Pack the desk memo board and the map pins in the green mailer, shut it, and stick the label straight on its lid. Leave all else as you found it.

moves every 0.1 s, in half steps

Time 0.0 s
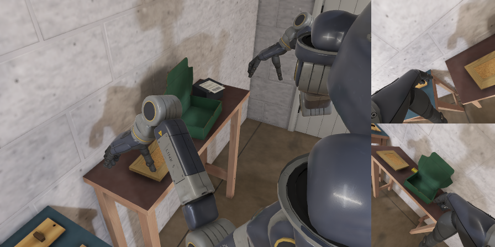C536 R578627511500600500406500534096t515488623i521606624m504606625r487607622l472604602e600616441 L461632394500600500594500466096t515512623i521394624m504394625r487393622l472396602e512626327

R501498497 L501498497
L499500487
L496500473
L491502451500502500500
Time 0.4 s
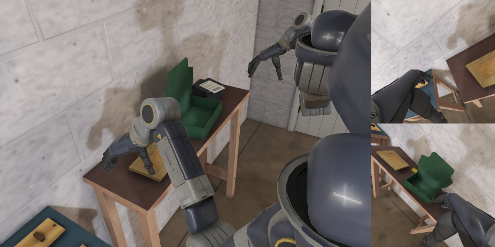C536 R578628511500600500406500534096t515488623i521606624m504606625r487607622l472604602e600616441 L461632391500600500594500466096t515512623i521394624m504394625r487393622l472396602e513627325

L483506426
L480506410500502500500
L480506404500502500500
L479508402500502500500
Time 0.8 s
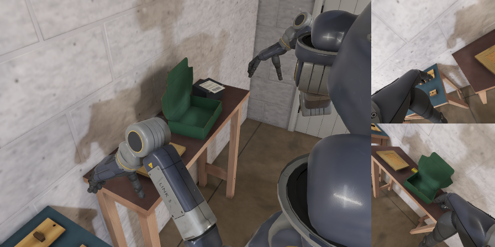C536 R578627511500600500406500534096t515488623i521606624m504606625r487607622l472604602e600616441 L456634371500600500593500464096t515512623i521394624m504394625r487393622l472396602e515633315

L477508403500502500500
L477508403500504500500
L477508403
L479508402500502500500
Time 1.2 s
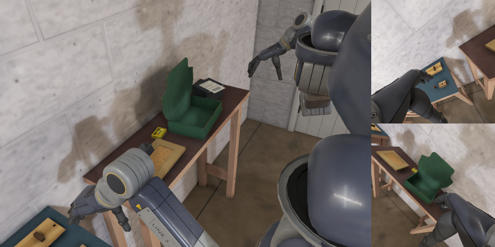C536 R578627511500600500406500534096t515488623i521606624m504606625r487607622l472604602e600616441 L450636350500600500592500462096t515512623i521394624m504394625r487393622l472396602e519636306

L479506402500502500500
L479506402500502500500
L477508403500502500500
L479508406500502500500
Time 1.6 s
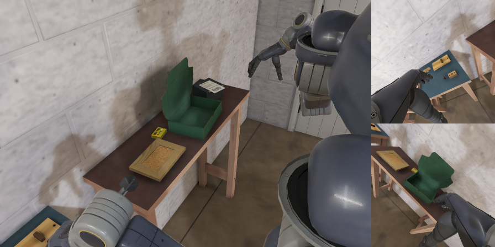C536 R578627511500600500406500534096t515488623i521606624m504606625r487607622l472604602e600615441 L444638329500600501592500460096t515512623i521394624m504394625r487393622l472396602e522638300

L480508410500502500500
L483506426498502501500
L489504448
L495502469500500500500
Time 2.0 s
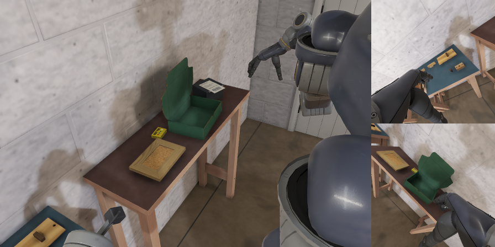C536 R578627511500600500406500534096t515488623i521606624m504606625r487607622l472604602e600615441 L441639315500600500591500459096t515512623i521394624m504394625r487393622l472396602e521638298

hold
L501498497
hold
hold
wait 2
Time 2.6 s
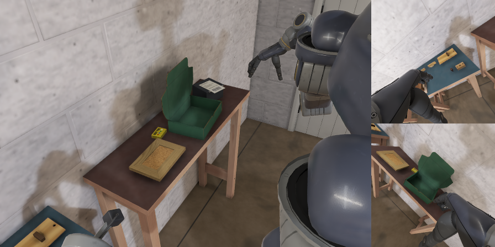C536 R578627511500600500406500534096t515488623i521606624m504606625r487607622l472604602e600615441 L441639314500600500591500459096t515512623i521394624m504394625r487393622l472396602e521638298

L502500495
hold
hold
hold
B500498500
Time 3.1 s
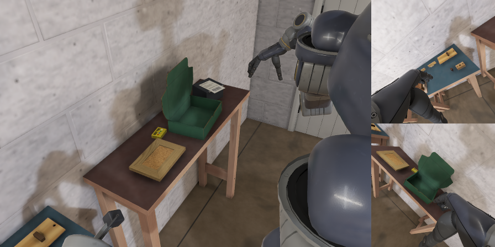C536 R578627511500600500406500534096t515488623i521606624m504606625r487607622l472604602e600615441 L441639314500600500591500459096t515512623i521394624m504394625r487393622l472396602e521638298

B500493499
B501487499
B501481498
B501474498
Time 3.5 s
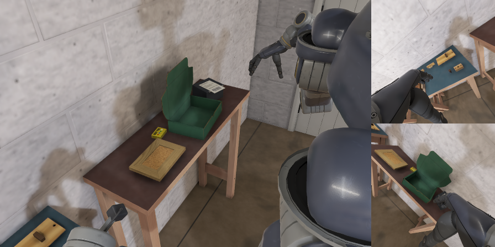C536 R580627515500600500406500534096t515488623i521606624m504606625r487607622l472604602e602615446 L442639319500600500591500459096t515512623i521394624m504394625r487393622l472396602e523638303

B501468497
B502462497
B502458496
L503498501 B502453496
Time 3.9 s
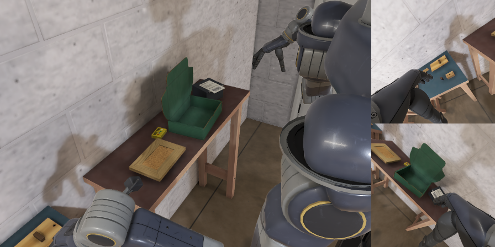C536 R587627531500600500406500535096t515488623i521606624m504606625r487607622l472604602e608615461 L447639336500600500591500458096t515512623i521394624m504394625r487393622l472396602e527638320

B503450496
B503446495
B502443495
B502441495
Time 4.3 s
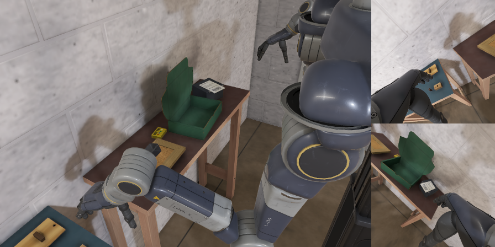C536 R596627554500600500407500537096t515488623i521606624m504606625r487607622l472604602e617615484 L454639361500600500590500457096t515512623i521394624m504394625r487393622l472396602e534638343

B503440495
B503439494
B503438494
B503439495
